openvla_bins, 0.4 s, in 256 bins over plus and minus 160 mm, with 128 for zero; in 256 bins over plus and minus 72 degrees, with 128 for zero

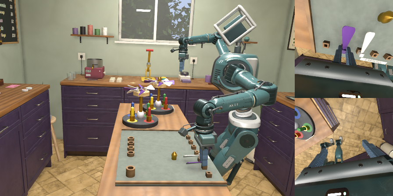R 260 -220 1865, -4 97 24, 24 -23 94, 110. L 213 240 930, 5 97 25, -6 -25 97, 13. Base. Camera 1368, 4 -97 -24

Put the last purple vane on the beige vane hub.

128 128 128 128 128 128 255 128 124 127 128 128 128 0 128 128 128
